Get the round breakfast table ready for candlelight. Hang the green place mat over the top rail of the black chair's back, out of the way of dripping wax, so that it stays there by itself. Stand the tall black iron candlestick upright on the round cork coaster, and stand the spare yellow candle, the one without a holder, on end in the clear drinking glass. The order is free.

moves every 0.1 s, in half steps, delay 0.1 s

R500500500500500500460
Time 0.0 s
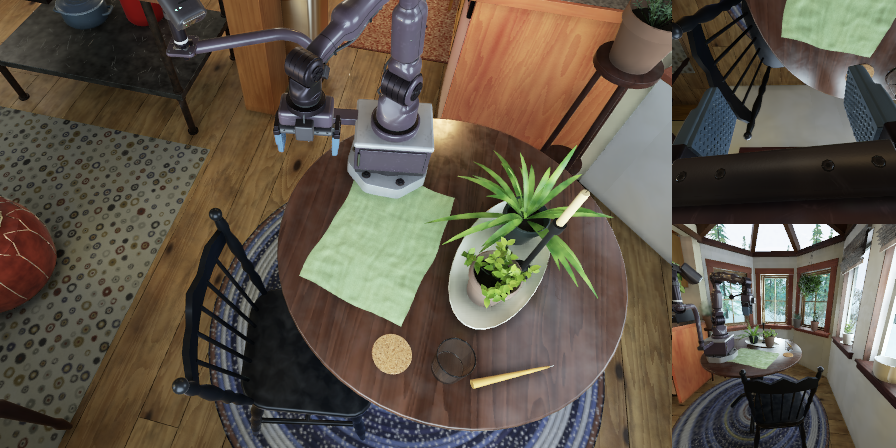C559 R488666400500600500600500493094e535607457

R506512496500494500460
R516532487500484500466
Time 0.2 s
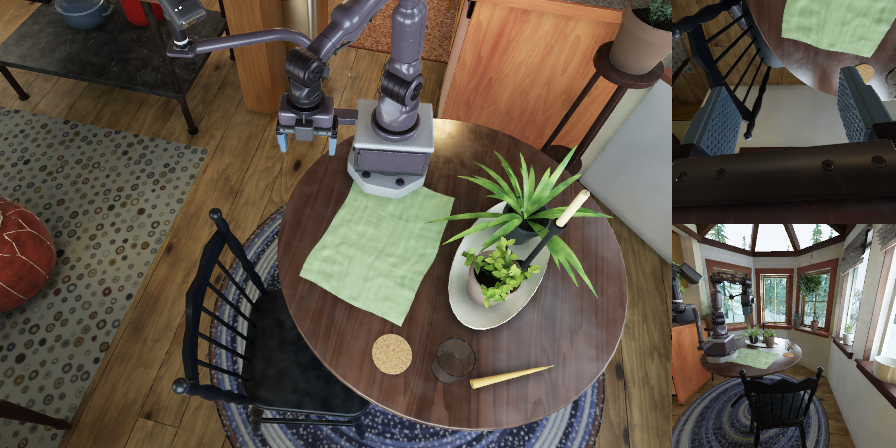C559 R489667399500600500600500495062e535607457

R523552478500474500500
R529566474500466500500
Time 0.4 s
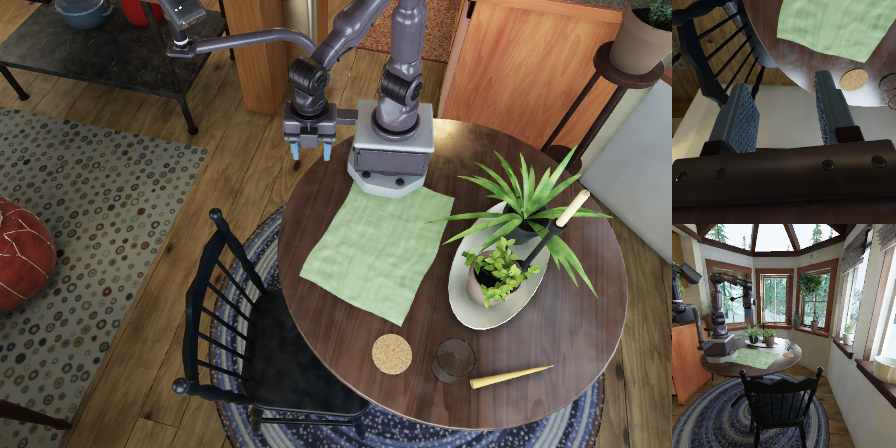C559 R491672397500600500600500505050e535608456

R531572473500462500500
R532572471500462500500
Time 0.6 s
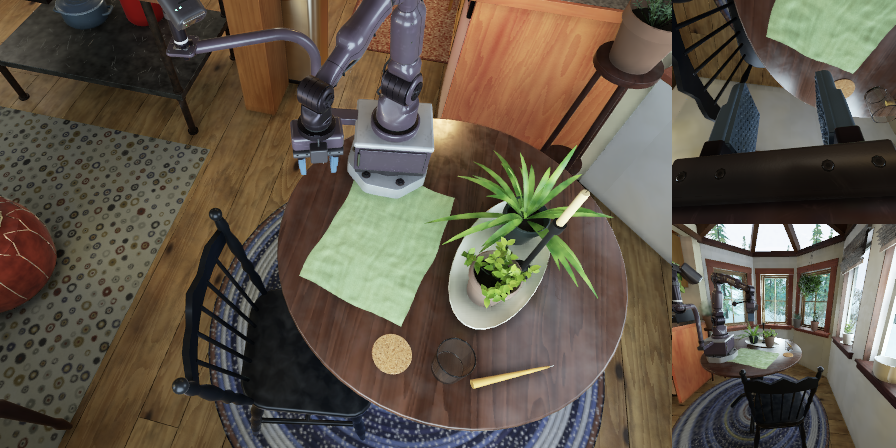C559 R494680394500600500598500519050e534608454

R530572470500464500500
R532572471500464500500
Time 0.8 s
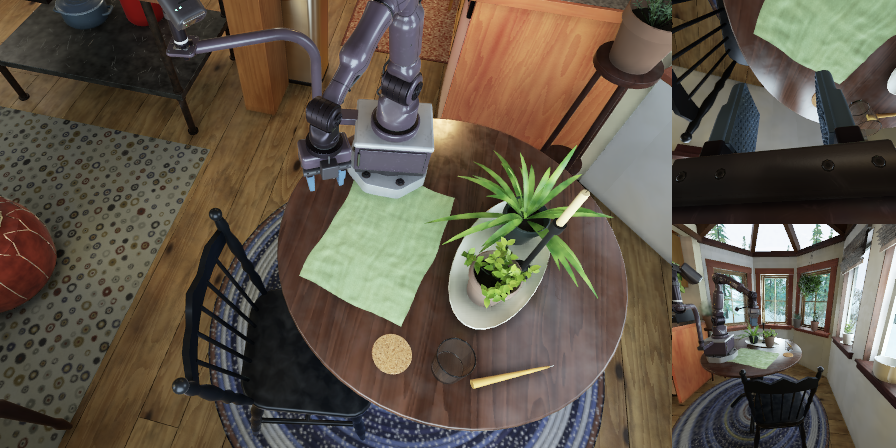C559 R498688390500600500595500533050e532609450

R532572471500464500500
R532572471500464500500
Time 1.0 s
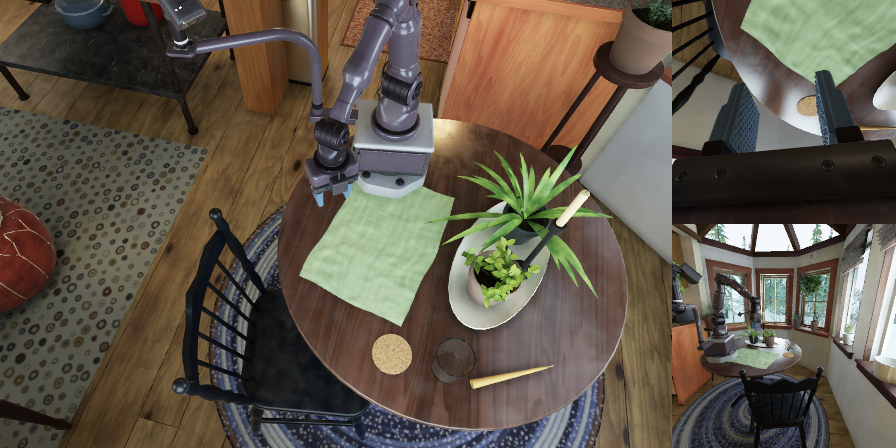C559 R501697387500600500589500545050e530610446

R529572472498464499500
R530570470498462499500
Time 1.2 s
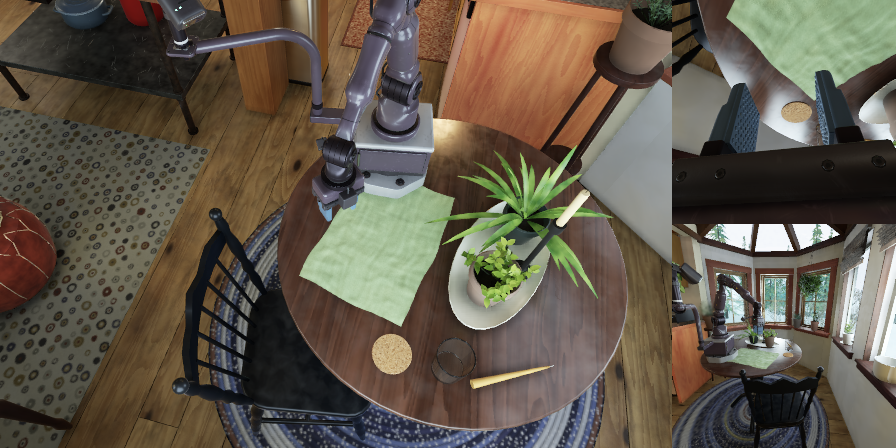C559 R505705384500600500582500557050e528612440

R532572471500462500500
R532574471500464500500
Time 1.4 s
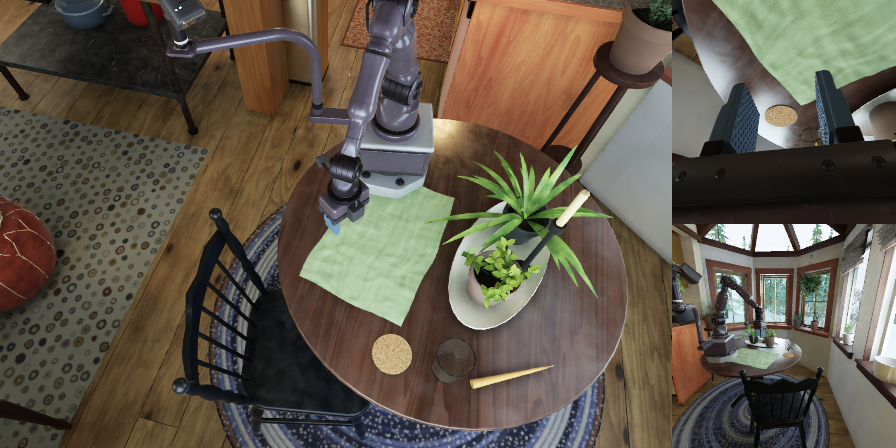C559 R508713381500600500572500569050e526615435

R532580471500466500500
R532588471500466500500
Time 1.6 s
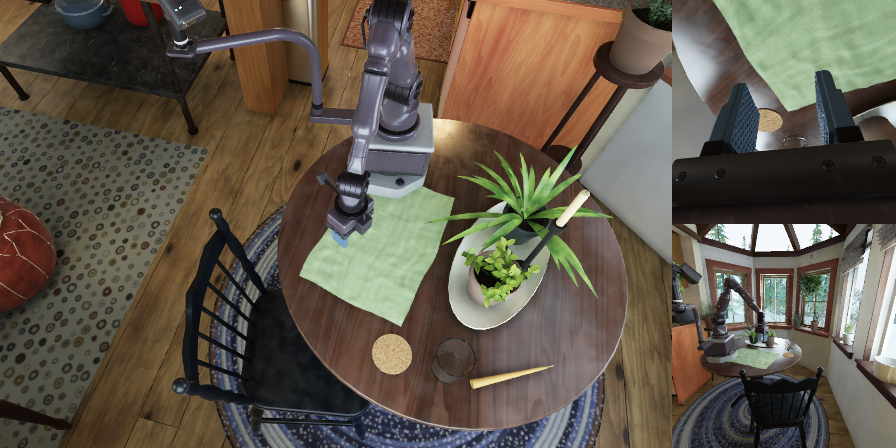C559 R512722378500600500563500578050e524618428

R529594472500472500500
R526598475498478499500
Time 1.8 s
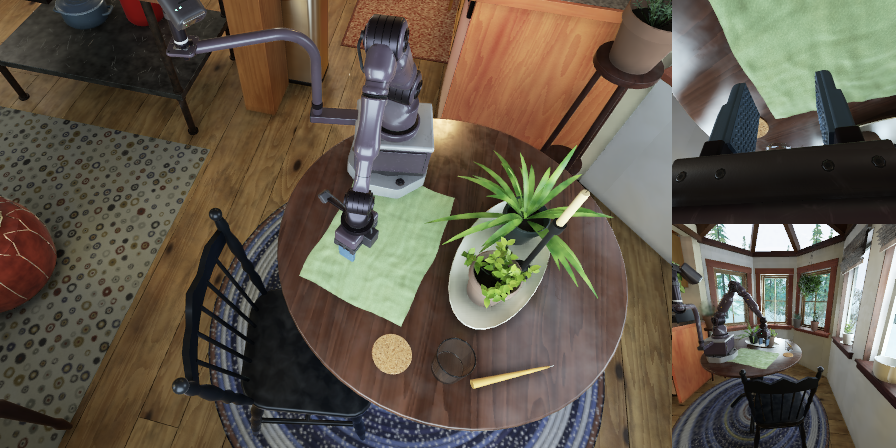C559 R515732374500600501553499585050e522624420

R519596482498486499500
R516586485500492500500
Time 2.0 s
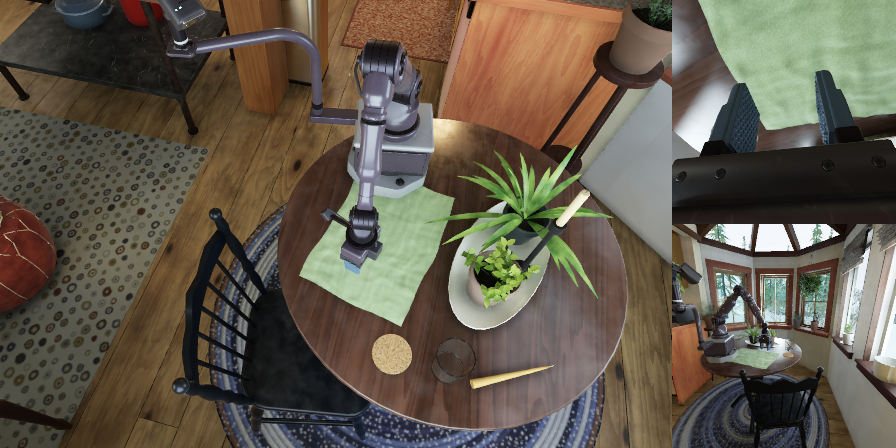C559 R517743372500600500548500588050e521631413

R512568490
R506550494
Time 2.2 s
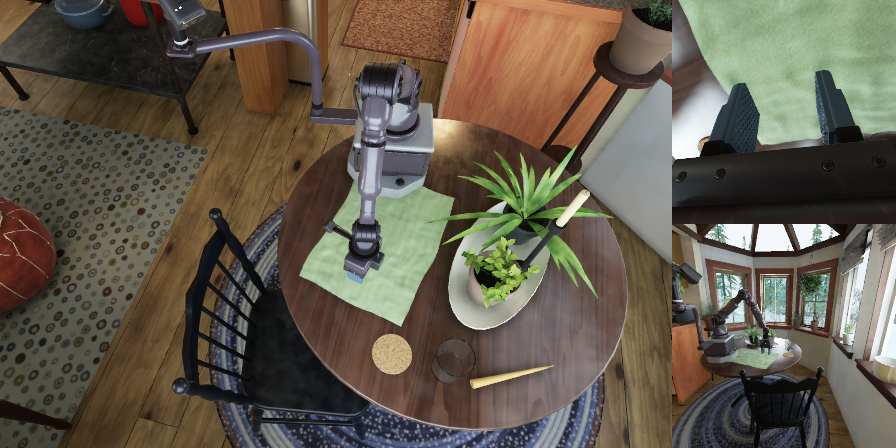C559 R519751371500600501547499588050e521637407

R503530497
hold
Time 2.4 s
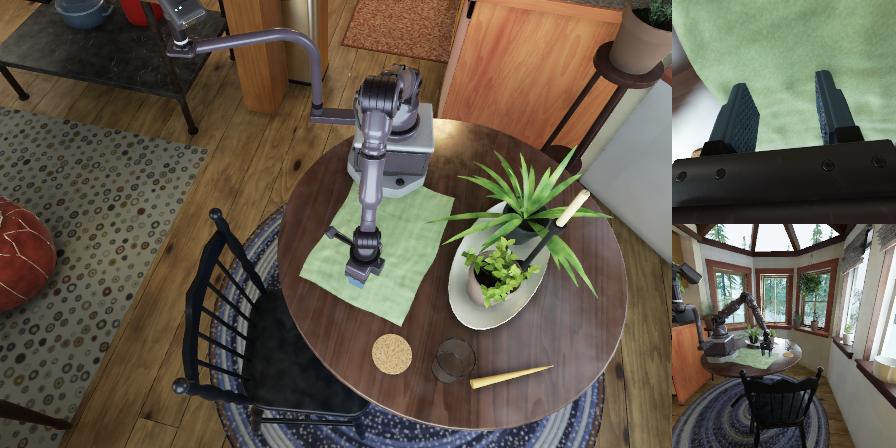C559 R519755371500600501547499588050e521640405

hold
hold
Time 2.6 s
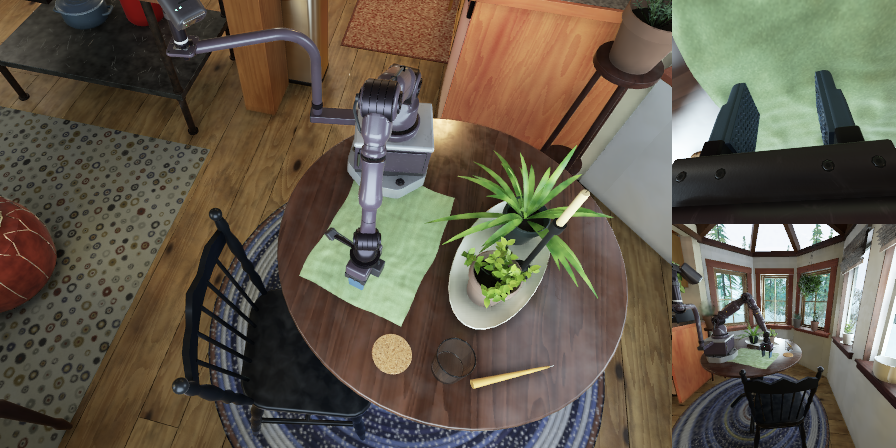C559 R519755371500600500547500588050e521640405

hold
R498512499
R496526499
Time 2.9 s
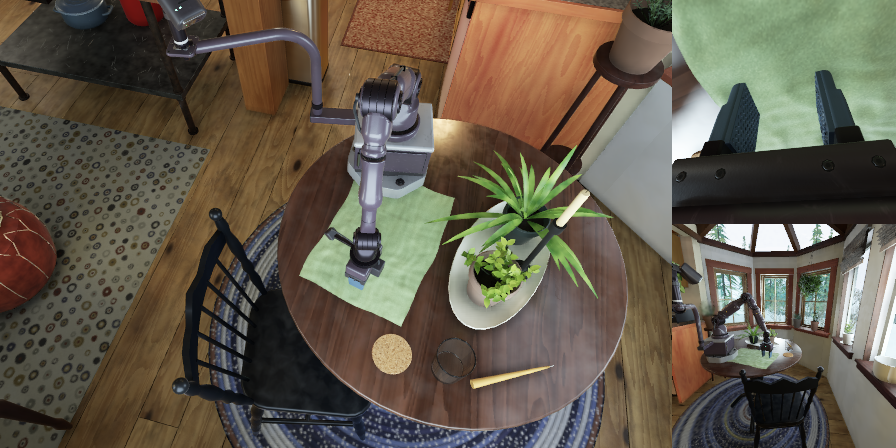C559 R519756371500600501547499588050e521640405

R496530499
R498524499497500501460
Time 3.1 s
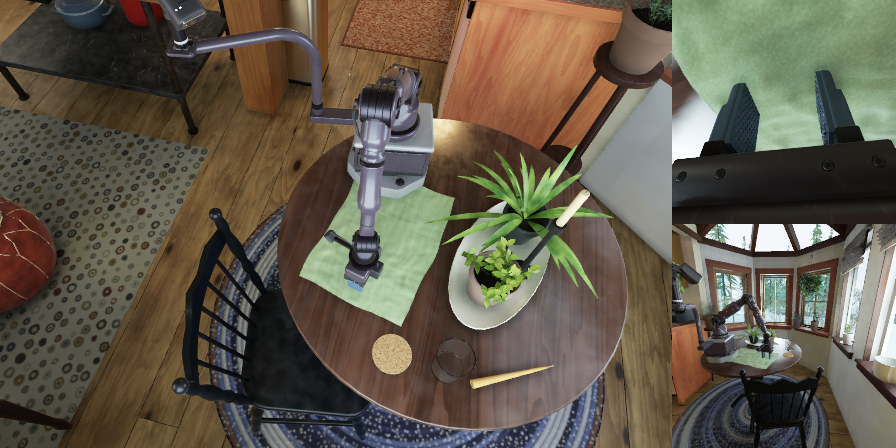C559 R519759370500600500547499588050e521643403

R499516502500500500460
R500508500500500500460
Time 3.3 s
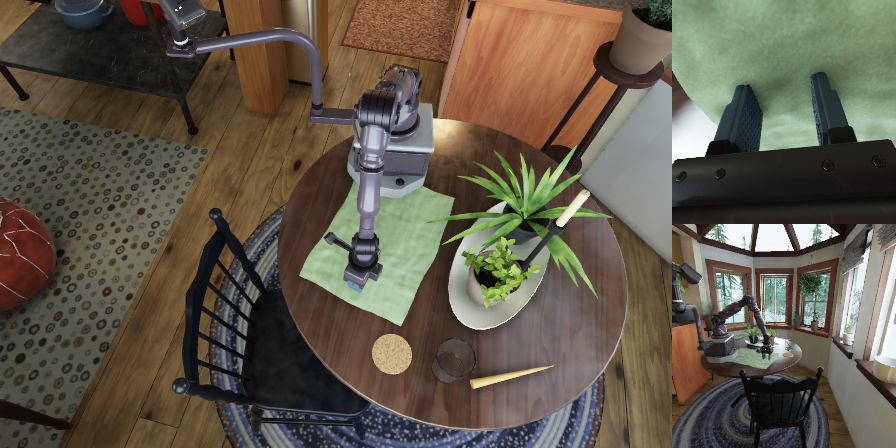C559 R519761370500600500547500588022e521644402

R500506500500500500490
R501506503500498500495
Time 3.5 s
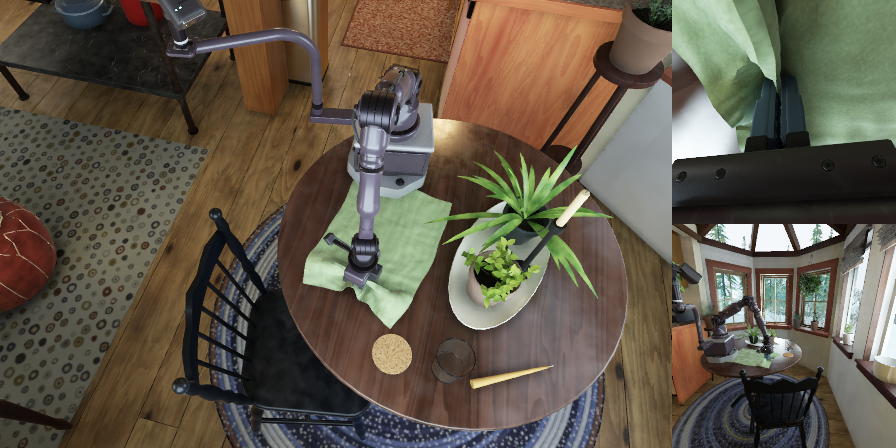C559 R518761370500600500547500588008e521644402

hold
hold
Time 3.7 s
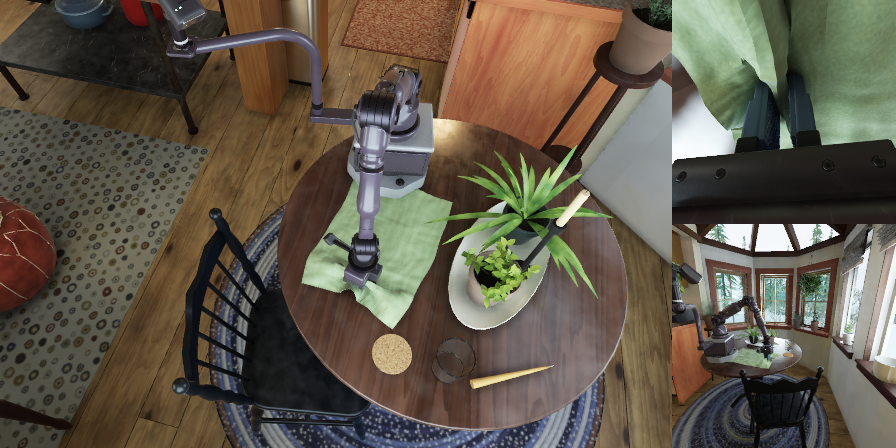C559 R518761370500600499546501589012e521644402

hold
hold
hold
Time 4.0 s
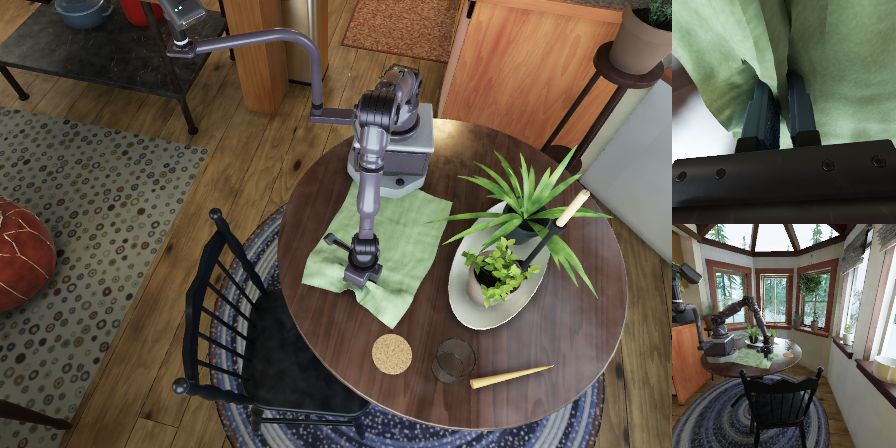C559 R518761370500600500546500589007e521644402

hold
hold
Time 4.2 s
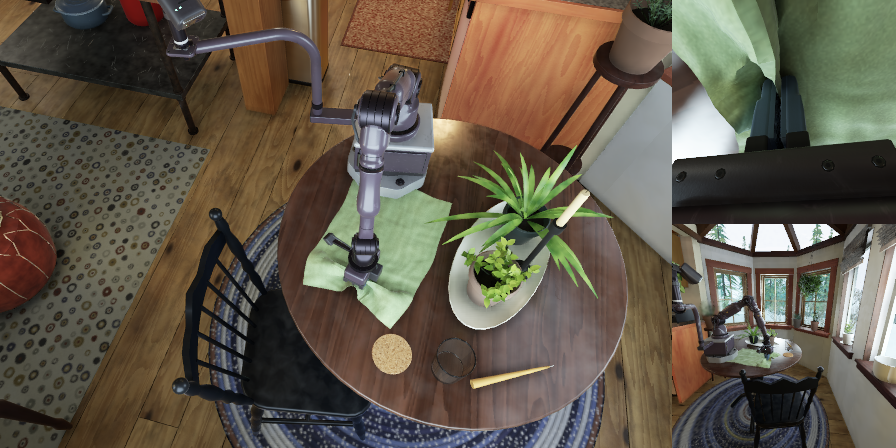C559 R518761370500600500546501589002e521644402

hold
R495476502500504500500
R489446500497510501500
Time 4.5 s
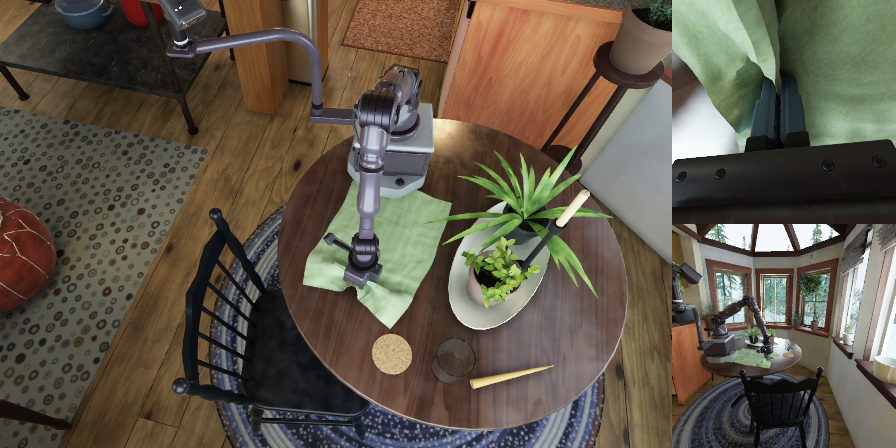C559 R518759371500600500547500588002e521642403

R484418496495514502500
R479402494495516502500
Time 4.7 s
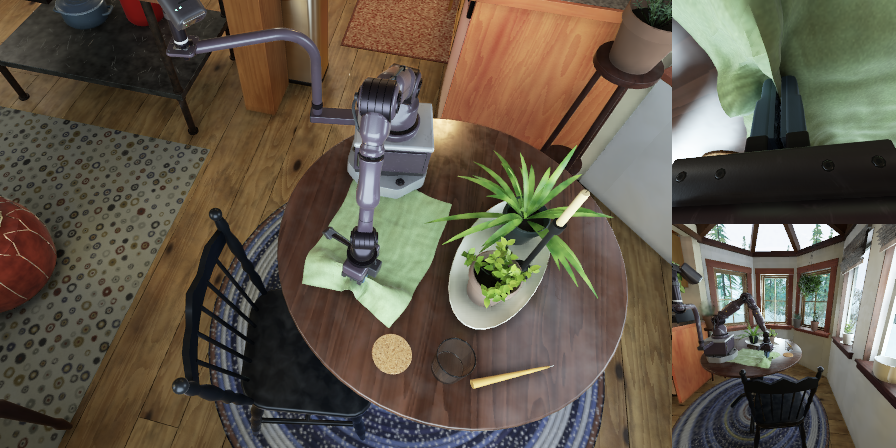C559 R516750370499600498552503585002e521636408

R469398491493516502500
R462400488492518504500
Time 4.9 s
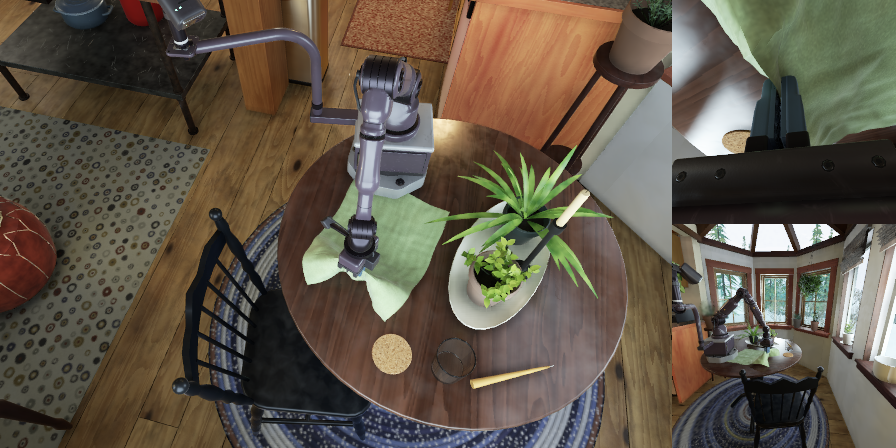C559 R513739369498600495557506582002e521629415

R454404485490520503500
R447408483490522503500
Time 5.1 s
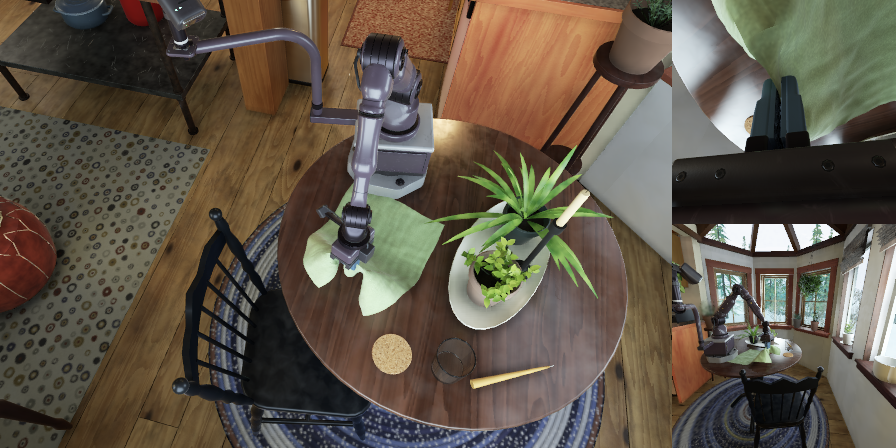C559 R508728368496600492563509577002e522624421

R440414478490524503500
R432418475490524505500
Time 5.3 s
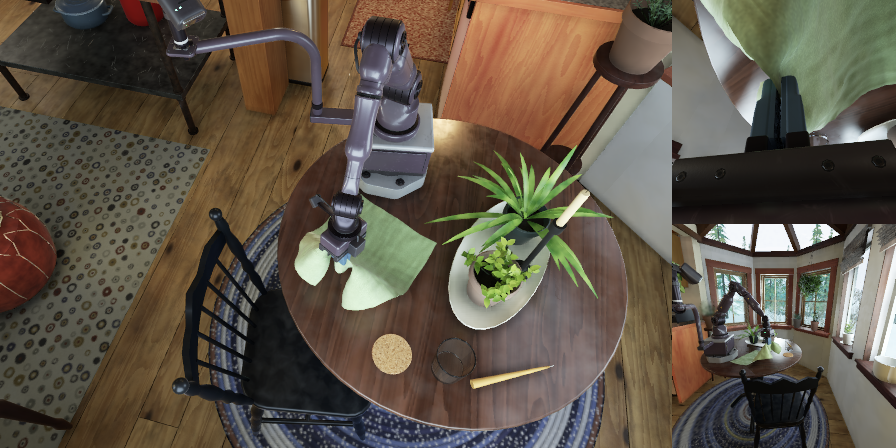C559 R502718365494599488570512571002e522621425

R428424476490524505500
R423428478490526505500
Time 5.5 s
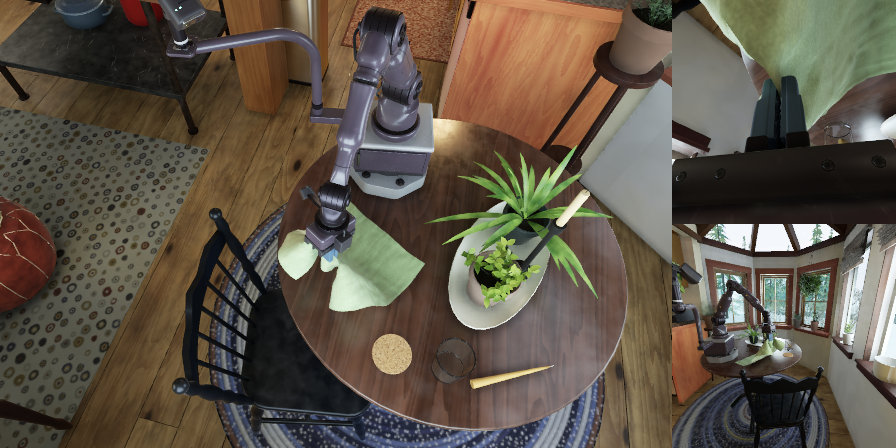C559 R494710363491599485575516564002e521619428

R416434480488526504500
R410444484488526504500
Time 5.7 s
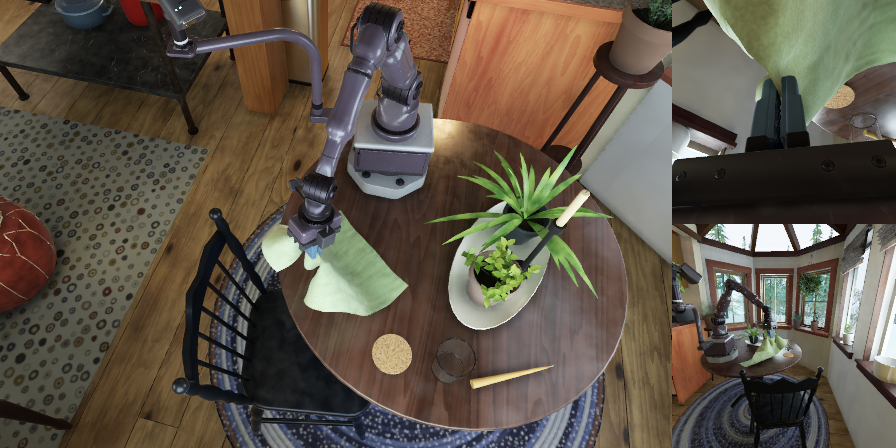C559 R485702361488598482581520555002e520619429

R404456488490526505500
R399464491489526507500
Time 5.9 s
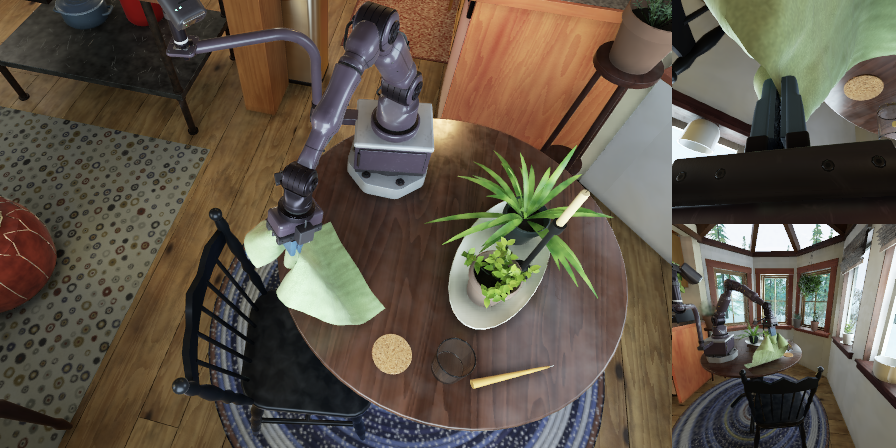C559 R474697359485597480586523546002e517620429

R395476496487526506500
R392486499488524504500
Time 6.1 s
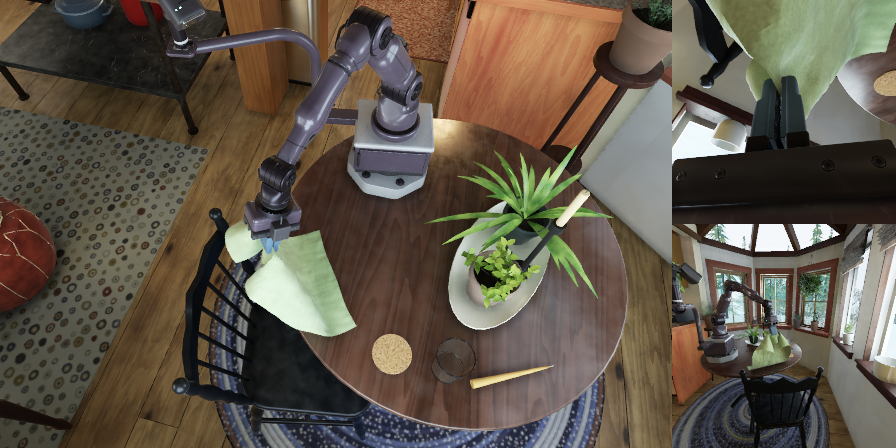C559 R463694359481595477589527536002e513622428

R391492501490522505500
R392496503490522505500
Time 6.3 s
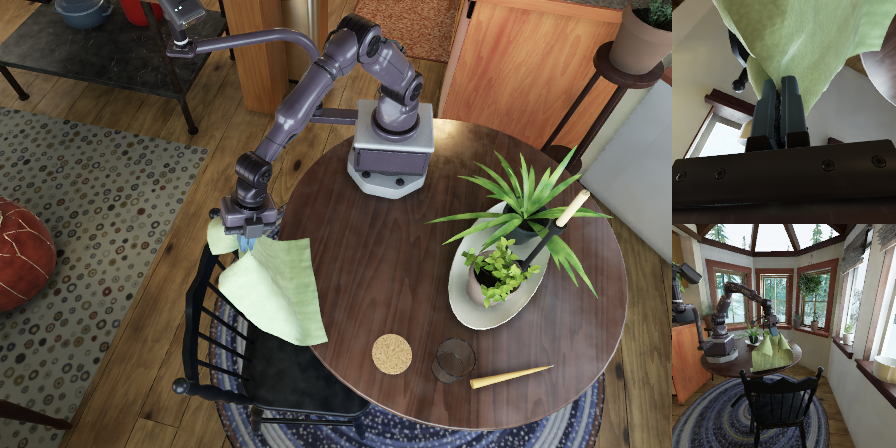C559 R451693359477594475592529527002e508626426

R392500503490522505500
R392502503489522507500
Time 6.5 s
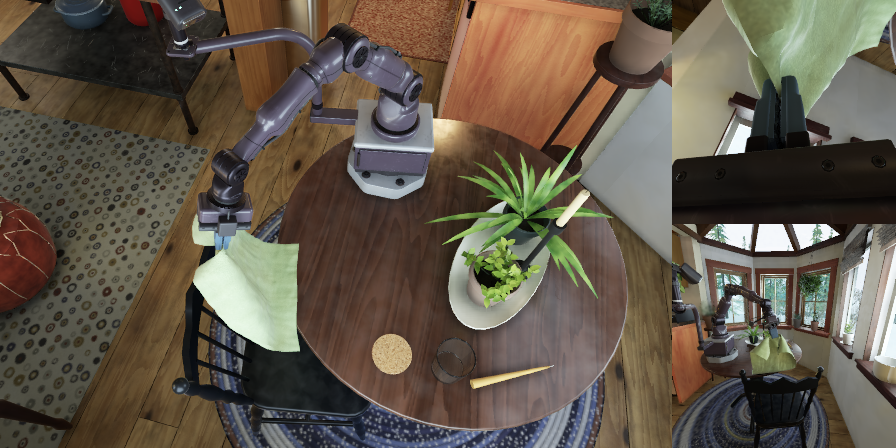C559 R439693359474593474593531518002e503631425

R392510503485522512500
R392518503482520515500
